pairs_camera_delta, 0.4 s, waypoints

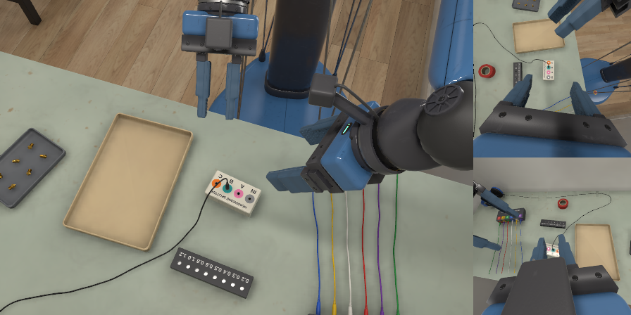R -28 -66 550, -7 97 23, -100 -7 0, 26. L 78 -1 531, -52 12 85, 56 -70 44, 76. Camera 697, 1 -44 -90

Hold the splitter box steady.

R: position x=+15 y=-4 z=-6 rotation rx=-4.0 ry=+0.4 rz=-2.1 grip=+1 | L: position x=-16 y=+4 z=-7 rotation rx=+6.9 ry=-4.8 rz=-6.0
